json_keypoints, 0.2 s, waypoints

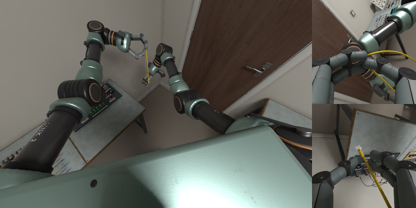R 629 -60 262, -6 51 -86, -77 52 37, 20, tips 0 -19 146, 12 18 147, -12 18 147. L 621 -82 500, -30 -91 -27, -68 41 -61, 0, tips 0 6 130, 12 -3 130, -12 -3 131. Base. Camera 123 -15 812, 49 -11 -86, -22 -98 0
{"right": {"points": [635.8, -121.2, 364.4, 644.0, -69.9, 254.4, 613.4, -49.3, 268.9], "thumb": [0.0, -18.8, 145.6], "index": [11.5, 17.8, 146.6], "middle": [-11.5, 18.2, 146.7]}, "left": {"points": [656.6, 27.3, 533.1, 614.0, -78.3, 494.0, 627.6, -86.4, 506.3], "thumb": [0.0, 5.5, 129.5], "index": [11.5, -3.0, 130.4], "middle": [-11.5, -3.1, 130.6]}, "base": [0.0, 0.0, 0.000]}

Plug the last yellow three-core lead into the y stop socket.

{"right": {"points": [635.5, -121.6, 364.5, 643.9, -70.2, 254.5, 613.4, -49.6, 269.0], "thumb": [0.0, -18.3, 145.6], "index": [11.5, 17.5, 146.5], "middle": [-11.5, 18.3, 146.7]}, "left": {"points": [656.2, 26.9, 533.3, 613.6, -78.7, 494.1, 627.2, -86.8, 506.4], "thumb": [0.0, -8.8, 118.4], "index": [11.5, 9.2, 122.5], "middle": [-11.5, 8.2, 122.5]}, "base": [0.0, -0.1, 0.000]}
